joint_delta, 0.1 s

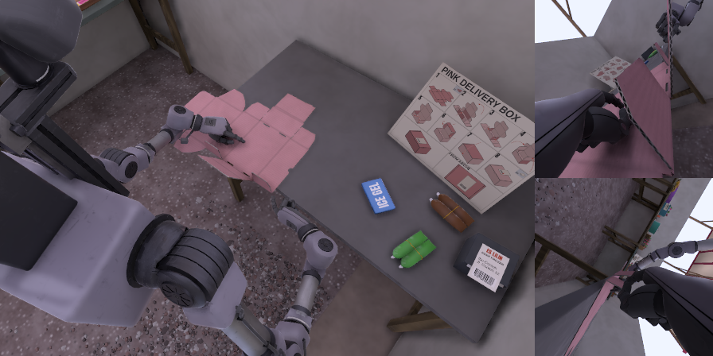R joints -24 29 90 -55 51 -18, 398 -268 866, 95 24 -20, -25 97 -5, 0, tips 33 78 94, 26 110 121, 5 40 64, -11 37 59, -27 36 54. L joints 33 3 32 -108 68 68, 578 55 792, 15 -42 -90, -20 87 -44, 0, tips 33 -71 100, 26 -110 121, 5 -40 64, -11 -37 59, -27 -36 54. Torso joints 482. Base. Camera -4 -402 1810, 41 22 -88, 36 -93 -6

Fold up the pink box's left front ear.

R546445385547572450500t500500500i500500500m500501500r500500500l500500500 L501477541415538557500t500504504i500499500m500500500r500500500l500500500 B500500500
